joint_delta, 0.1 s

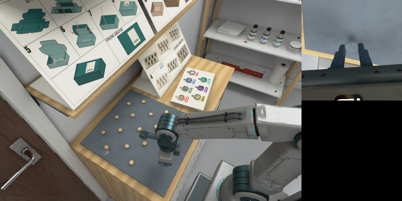R joints -17 -7 -1 126 1 61 -6, 359 92 48, -1 1 -100, 37 -93 -2, 27. Torso joints 335. Base. Camera 219 368 763, 38 -53 -76, -83 -56 -4

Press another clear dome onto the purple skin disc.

R542490443500486511408490 B500500500
